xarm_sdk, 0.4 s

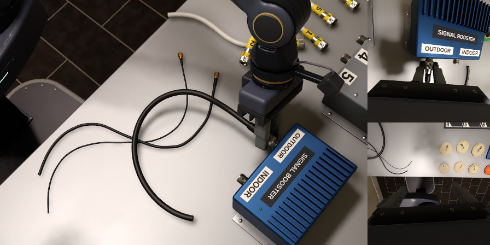R 375 -177 302, 0 0 -100, 0 -100 0, 110. L 651 228 44, 22 -37 -90, -9 -93 36, 19. Camera 753 -34 780, -29 26 -92, 81 58 -9
right.set_servo_cartesian([375.0, -176.6, 302.4, 179.9, 0.1, 0.0])
right.set_gripper_position(850)
left.set_servo_cartesian([651.0, 228.5, 44.4, 158.0, -14.1, -0.1])
left.set_gripper_position(148)

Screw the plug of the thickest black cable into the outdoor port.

right.set_servo_cartesian([375.1, -176.8, 302.6, 180.0, 0.0, 0.0])
left.set_servo_cartesian([650.4, 226.9, 41.8, 184.1, -14.8, -7.1])
left.set_gripper_position(1)
